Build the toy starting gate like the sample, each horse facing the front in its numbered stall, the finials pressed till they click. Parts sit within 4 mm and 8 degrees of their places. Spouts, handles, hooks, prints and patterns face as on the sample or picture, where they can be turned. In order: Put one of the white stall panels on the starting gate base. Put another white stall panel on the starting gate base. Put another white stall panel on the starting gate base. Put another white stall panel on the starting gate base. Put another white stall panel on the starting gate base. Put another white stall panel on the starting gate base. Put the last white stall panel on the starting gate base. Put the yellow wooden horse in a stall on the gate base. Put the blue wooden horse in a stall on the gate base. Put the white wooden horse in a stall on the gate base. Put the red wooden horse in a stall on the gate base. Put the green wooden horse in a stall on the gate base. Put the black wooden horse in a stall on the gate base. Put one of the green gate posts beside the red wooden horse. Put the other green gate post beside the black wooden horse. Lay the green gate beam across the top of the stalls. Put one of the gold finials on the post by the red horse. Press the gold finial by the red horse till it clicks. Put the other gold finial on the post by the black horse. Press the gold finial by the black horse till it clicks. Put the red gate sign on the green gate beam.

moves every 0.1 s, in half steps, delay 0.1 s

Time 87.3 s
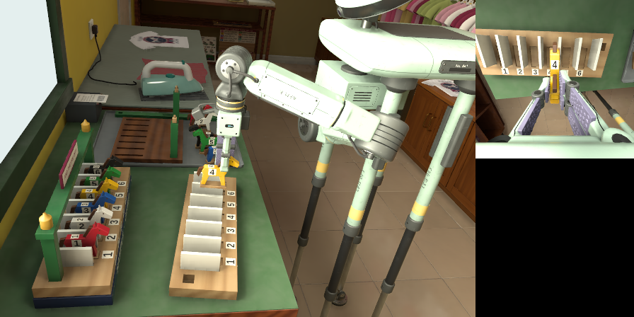C531 R505627452500600501498499600014e590594442

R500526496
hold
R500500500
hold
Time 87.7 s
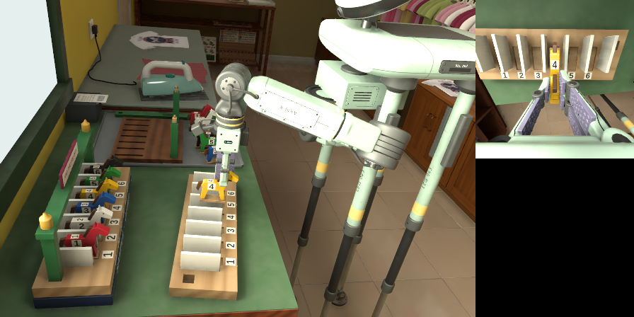C531 R505634450500600500499500600014e591598441

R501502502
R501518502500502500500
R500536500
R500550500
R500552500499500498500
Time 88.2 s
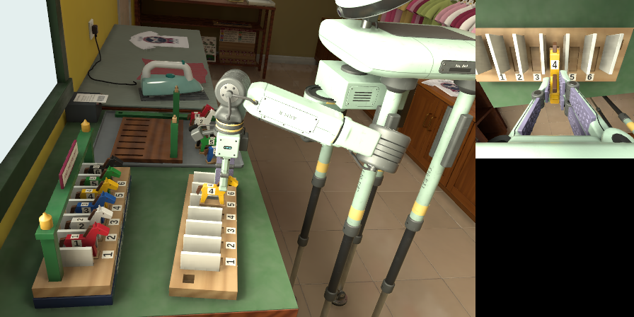C531 R505639450500600500500500600014e592600440

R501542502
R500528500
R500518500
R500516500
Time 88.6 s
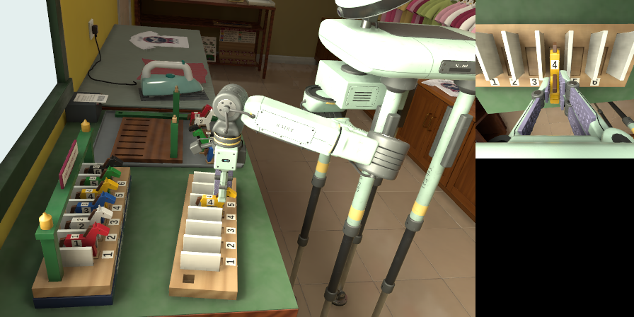C531 R505647450501600500500500600014e592604439

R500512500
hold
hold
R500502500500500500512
